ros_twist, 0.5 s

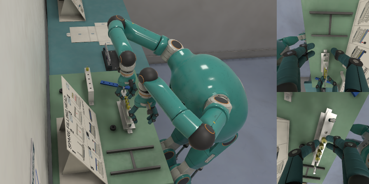R 396 -75 119, -4 -4 -100, -98 -21 5, 16, tips 0 -17 145, 12 16 146, -12 16 146. L 408 164 193, 0 0 -100, 98 -17 0, 42, tips 0 30 146, 12 -29 147, -12 -29 147. Base. Camera 856 1053 1202, -32 -69 -65, -93 35 8

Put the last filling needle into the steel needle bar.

right_twist: {linear: {x: 0.061, y: -0.143, z: 0.067}, angular: {x: 0.02, y: -0.02, z: 0.00}}
right_gripper: {position: 0.023}
right_thumb: {thumb_x: 0.000, thumb_y: 0.002, thumb_z: -0.002}
right_index: {index_x: 0.000, index_y: -0.002, index_z: -0.001}
right_middle: {middle_x: 0.000, middle_y: 0.000, middle_z: 0.000}
left_twist: {linear: {x: 0.000, y: 0.000, z: 0.000}, angular: {x: 0.00, y: 0.00, z: 0.00}}
left_gripper: {position: 0.042}
left_thumb: {thumb_x: 0.000, thumb_y: 0.000, thumb_z: 0.000}
left_index: {index_x: 0.000, index_y: 0.000, index_z: 0.000}
left_middle: {middle_x: 0.000, middle_y: 0.000, middle_z: 0.000}
cmd_vel: {linear: {x: 0.000, y: 0.000}, angular: {z: 0.000}}
